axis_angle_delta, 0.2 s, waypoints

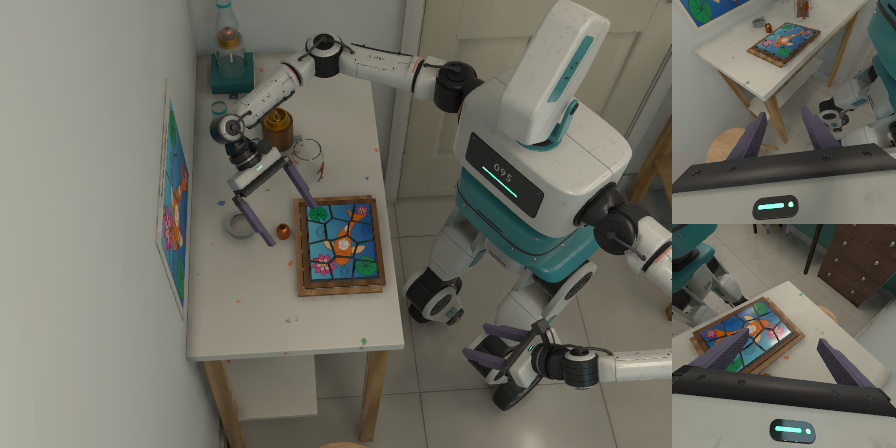R 481 -291 946, -11 71 -69, 99 15 0, 128. L 337 183 907, 13 -75 -64, -99 -17 0, 65. Base. Camera 1032 508 2433, -35 -41 -84, -77 63 2

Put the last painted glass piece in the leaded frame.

done
